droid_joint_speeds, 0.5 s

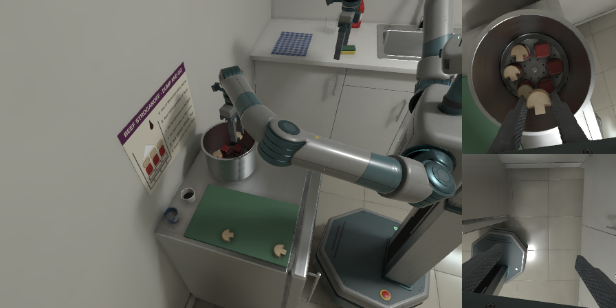R joints -15 131 39 109 -47 92 -140, 450 -355 342, 0 0 -100, 0 -100 0, 128. L joints 114 25 -108 73 -66 90 41, 702 177 192, -1 0 -100, -6 -100 0, 43. Torso joints 622. Base. Camera 283 869 939, 38 -57 -73, -88 -47 -9

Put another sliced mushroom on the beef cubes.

[0.00, 0.00, 0.00, 0.00, 0.00, 0.00, 0.00, 0.00, -0.06, -0.18, 0.03, -0.29, 0.01, 0.05, -0.11, 0.68, 0.000, 0.000, 0.000, 0.000]
